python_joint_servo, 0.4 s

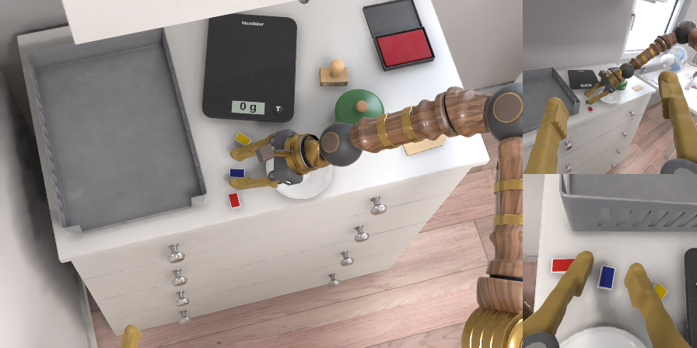R joints 121 62 24 106 -6 2 102, 536 -329 35, 65 40 -65, 53 -85 0, 37. L joints 151 24 17 123 -95 55 -126, 423 28 322, 17 -98 -7, -89 -19 42, 100. Torso joints 485. Camera 278 142 1479, 14 -31 -94, -83 -55 6
right.servo_j([2.120, 1.079, 0.416, 1.853, -0.105, 0.034, 1.786])
right.gripper.move(0.037)
left.servo_j([2.635, 0.413, 0.299, 2.151, -1.654, 0.957, -2.193])
left.gripper.move(0.100)
torso.move(0.485)

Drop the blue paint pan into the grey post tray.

right.servo_j([2.056, 1.074, 0.463, 1.831, -0.110, 0.043, 1.777])
